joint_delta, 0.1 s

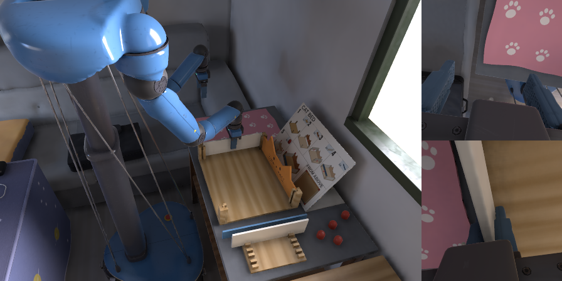R joints -40 23 61 0 -84 40, 456 98 71, 0 0 -100, -1 -100 0, 12. L joints 35 4 112 0 -115 -35, 378 427 202, 0 0 -100, 0 -100 0, 94. Torso joints 778. Base. Camera 67 -931 1082, 19 72 -67, 97 -26 0

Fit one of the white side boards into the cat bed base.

R500505464500535500488 L500500501500500500500 B500500500
